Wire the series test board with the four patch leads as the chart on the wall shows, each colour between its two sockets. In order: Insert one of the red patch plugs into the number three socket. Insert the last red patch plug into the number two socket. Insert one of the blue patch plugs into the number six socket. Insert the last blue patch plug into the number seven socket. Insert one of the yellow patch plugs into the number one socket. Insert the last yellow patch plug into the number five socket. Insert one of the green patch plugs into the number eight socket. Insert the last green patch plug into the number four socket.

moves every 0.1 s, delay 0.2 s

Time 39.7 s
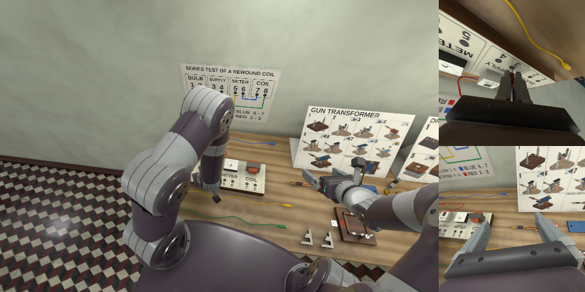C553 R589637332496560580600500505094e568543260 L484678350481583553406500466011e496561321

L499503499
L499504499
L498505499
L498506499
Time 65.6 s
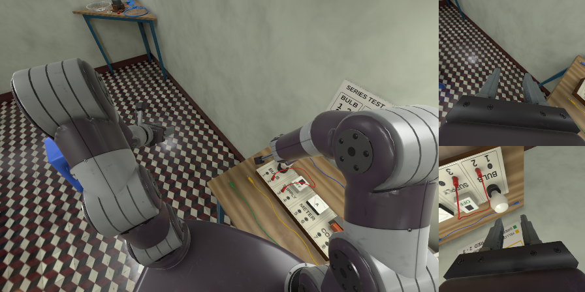C553 R567638359534576556452463579041e551540283 L448631376524560576595500470050e452538301

R528495537514512518500
R527497536513512519500
R525500535512512521500
R524502533511512522500
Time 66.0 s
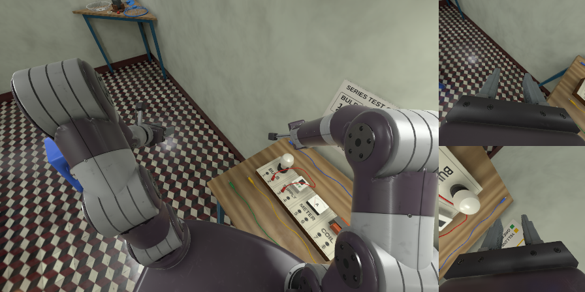C553 R578636374526572565477440576041e559545288 L448632376524560576595500470050e452538301

R522505530510511522500
R520507528510511522500
R518509525509510522500e515537509
R515512522507510523500e516533512 Le501501500
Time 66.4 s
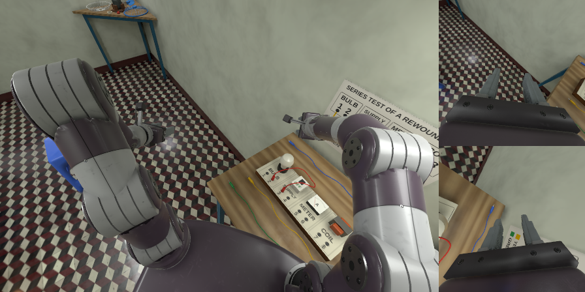C553 R590638390514567573517426565041e567559292 L448632376524560576595500470050e452538301

R513515520506510524500e516533513 Le500500501
R511518517505509524500e516531513 Le500500502
R509521513504509524500e516530513 Le500500502
R506525510503509525500e516529513
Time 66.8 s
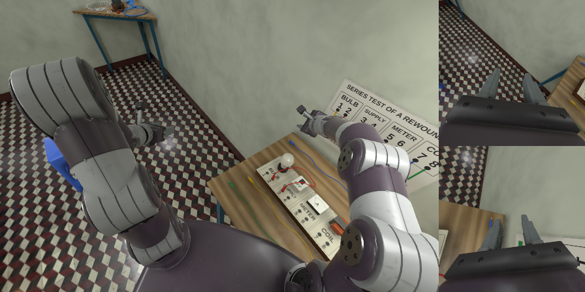C553 R596644400502564577552433554041e574573297 L448631376524560576595500470050e452537301

R504529507502508525500e515531512 Le500500501
R502532505501508525500
R501535503500508525500
R501538502498508525500
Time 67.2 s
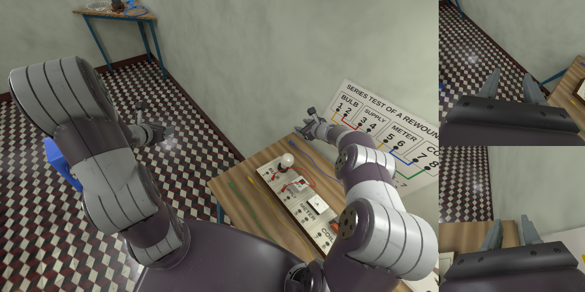C553 R599656405488560579579457544041e581585303 L448631376524560576595500470050e452537301

R501543502497508525500
R501547502497507522500
R500541501498504514500
R499529499499502506500
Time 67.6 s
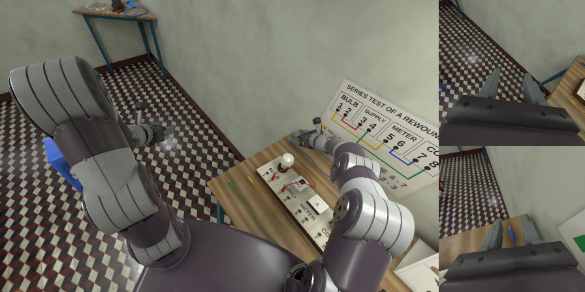C553 R599675406475557579593492535041e587601309 L448631376524560576595500470050e452537301

R499515498
hold
R499500499501500500500
hold
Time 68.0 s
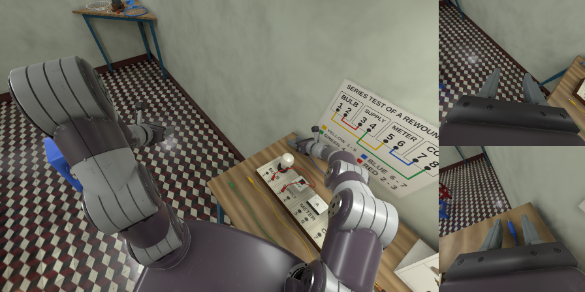C553 R599685406472556578594501533041e590613310 L448631376524560576595500470050e452537301

hold
R500499499
hold
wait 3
R499498498500500500482
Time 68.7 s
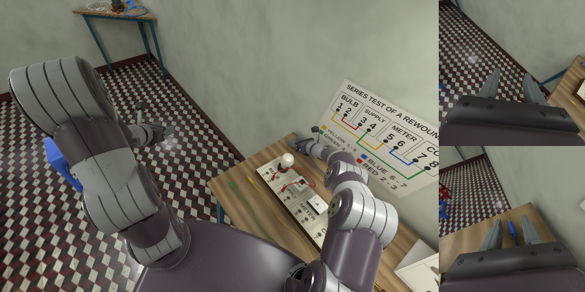C553 R599686407472555579594501533041e590614310 L448631376524560576595500470050e452537301

R498497498
R498498498501499500500
R499500499
R500503499500500500500
R500505499
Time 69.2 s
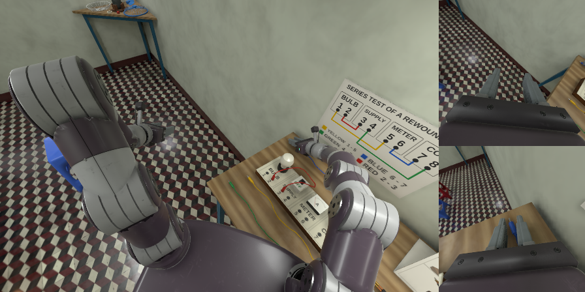C553 R599685406472555579594501533023e589613310 L448631376524560576595500470050e452537301

R500505499
R500504499
R500504499
R500505498
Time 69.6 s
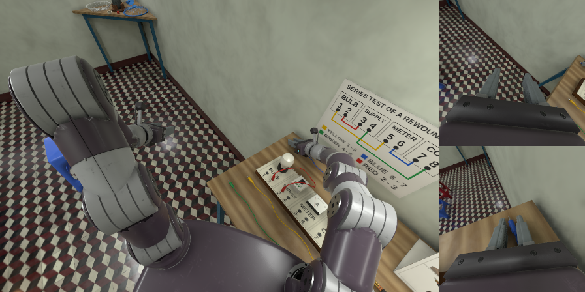C553 R598687406472555579594501533023e589615310 L448631376524560576595500470050e452537301

R500499499
hold
hold
hold
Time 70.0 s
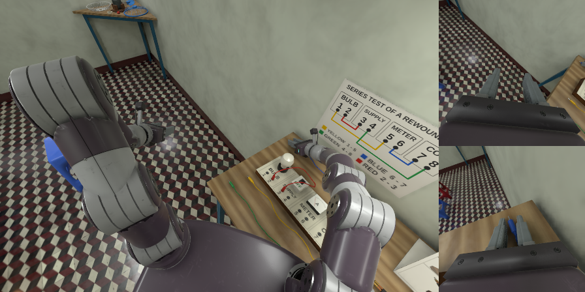C553 R599688407472554579594500533023e590616311 L448631376524560576595500470050e452537301

hold
hold
hold
R500499498500500500477
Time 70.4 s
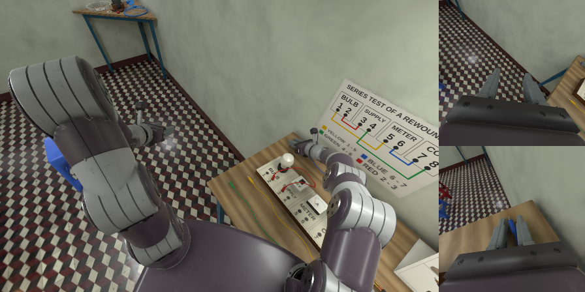C553 R599688406472555579594500533023e589616310 L448631376524560576595500470050e452537301

hold
R500499499
hold
hold
hold
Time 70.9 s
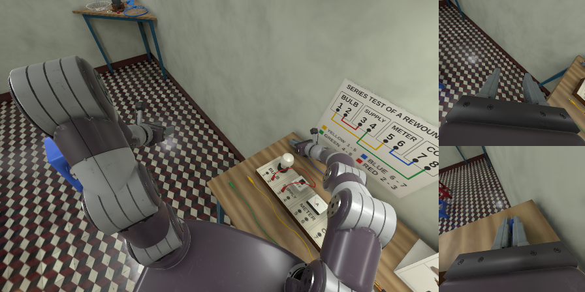C553 R599688406472555579594501533011e589616310 L448631376524560576595500470050e452537301

R500498499
R500495499
R500490499
R500483499
R499478499
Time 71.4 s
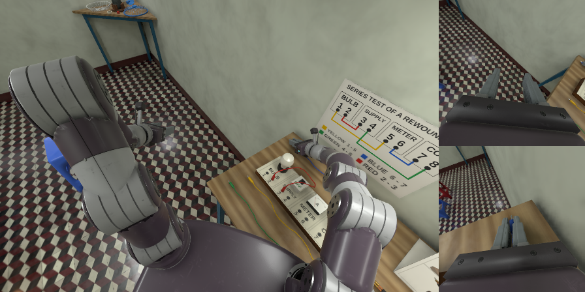C553 R599687406472555579594501533011e589615310 L448631376524560576595500470050e452537301

R499478499
R500482499
R500489499
R500496499
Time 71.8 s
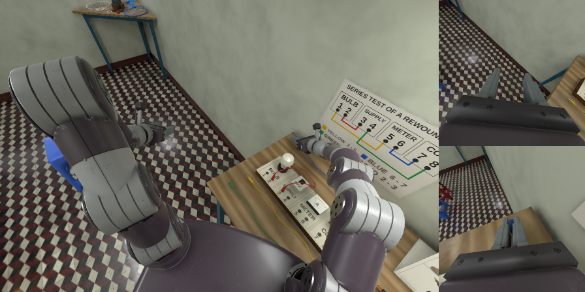C553 R599679406472555579594500533011e589608310 L448631376524560576595500470050e452537301

hold
hold
R500488495501500493500
R500478490501501485500
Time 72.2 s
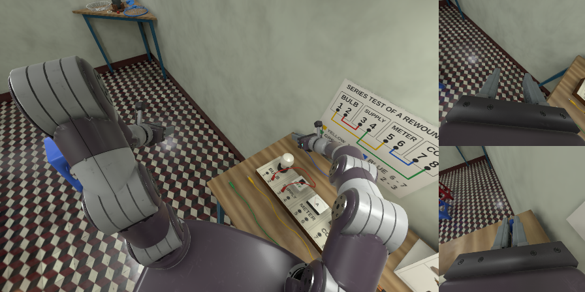C553 R599677406472555579594501533011e589605310 L448631376524560576595500470050e452537301

R499472485499501479500
R499469480497500476500
R498470475495499475500
R498473472493498475500
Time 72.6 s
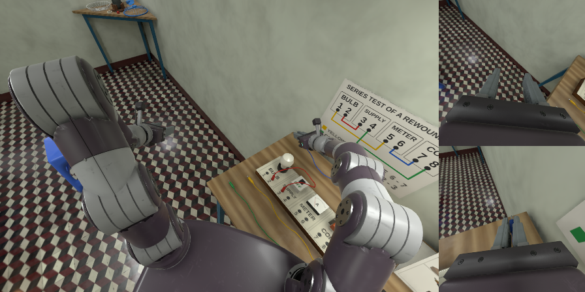C553 R599669403484558580593482532011e584595305 L448631376524560576595500470050e452537301

R497477467491498476500
R496481463489497476500
R495484458487496477500
R494487455486496478500
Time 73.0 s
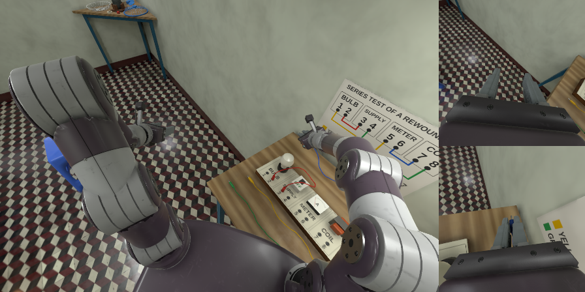C553 R598657391507567574580452536011e575578294 L448631376524560576595500470050e452537301

R493490450484496479500
R493493446483495480500
R492497442482494482500
R491500439481494483500
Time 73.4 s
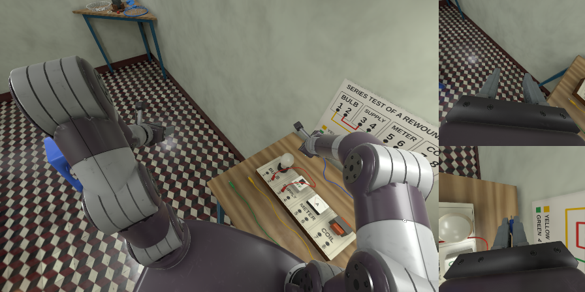C553 R595650372527574561558437551011e567561286 L448631376524560576595500470050e452537301

R491502438480493485500
R491505438479493486500
R491509440478492487500
R492513442478492488500
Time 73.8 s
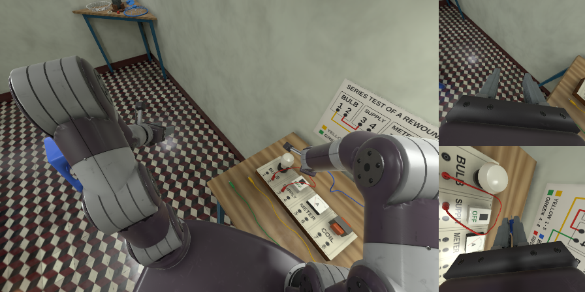C553 R592650350540579547538439570011e561548280 L448631376524560576595500470050e452537301

R493518446477492489500
R493523450476492491500
R494531457476491494500
R495536464477491496500
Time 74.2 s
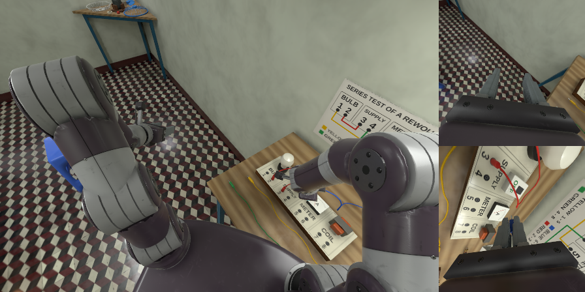C553 R588654325551582527518459589011e557545280 L448631377524560576595500470050e452537302

R497533475481493498500
R498524486488496500500
R499513492494498500500
hold
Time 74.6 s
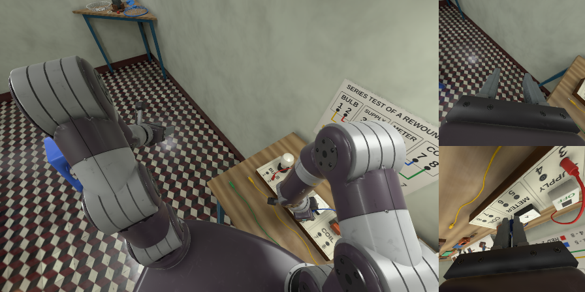C553 R585670307557582504502494600011e553555293 L448631376524560576595500470050e452537301

hold
hold
hold
hold
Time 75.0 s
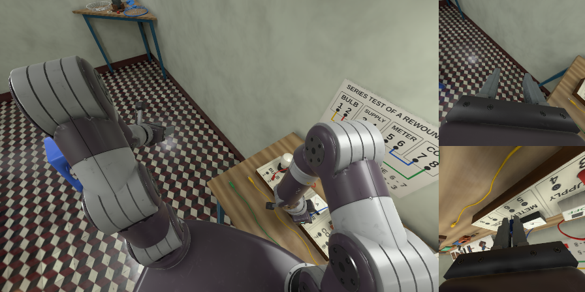C553 R585674305557582500500500600011e552558296 L448631376524560576595500470050e452537301

hold
hold
hold
R501500499500500501500
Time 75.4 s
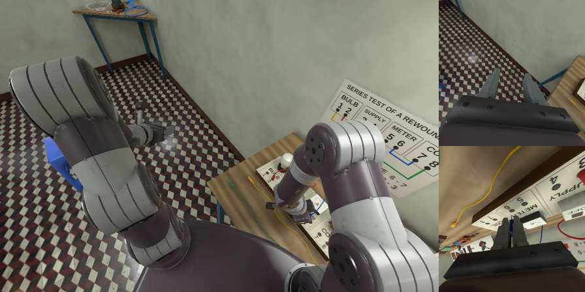C553 R585674305557582500500500600011e552558296 L448631376524560576595500470050e452537301

R502502500500500502500
R504503501500500503500
R505503500500500503500
R503502500500500503500
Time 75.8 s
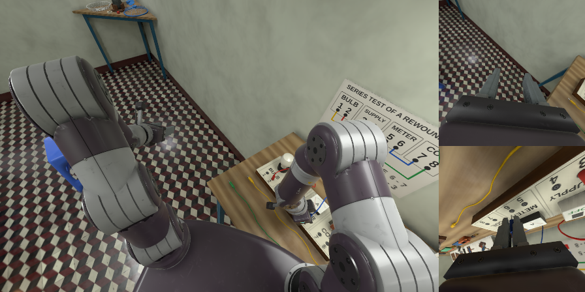C553 R585674305556583500500500600011e553558296 L448631376524560576595500470050e452537301

R502503499
R501504499
R500504499
R500503500
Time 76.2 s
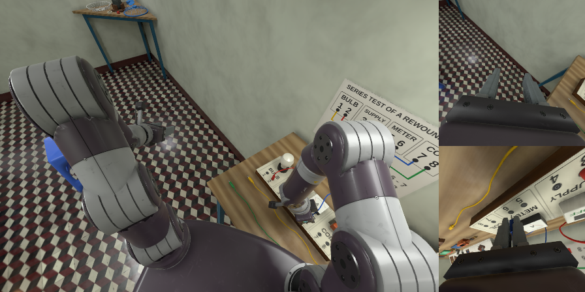C553 R586676306553585500500500600011e556558296 L448631376524560576595500470050e452537301

R500502499
R501502499
R501503499
R500503499
